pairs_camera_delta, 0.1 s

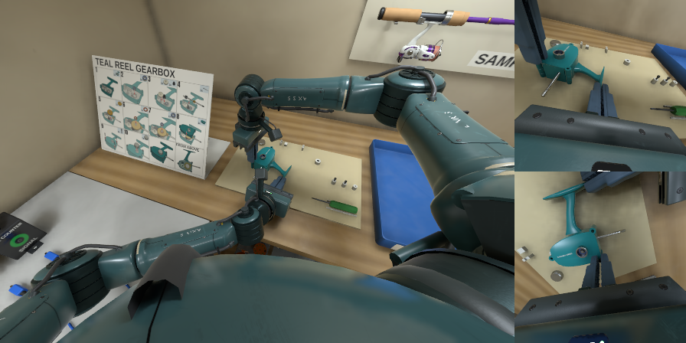R -15 -45 601, 0 66 75, -54 63 -55, 6. L 70 29 571, 43 -40 81, 89 34 -30, 2. Base. Head -20 49. Camera 476, 0 -66 -75

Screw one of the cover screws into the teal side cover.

R: position x=+0 y=+0 z=+0 rotation rx=+0.0 ry=+4.0 rz=+4.5 grip=-1 | L: position x=+0 y=+0 z=+0 rotation rx=+0.1 ry=+0.0 rz=+0.1 grip=+1 | base forward=+0 left=+0 turn_left=+0.0
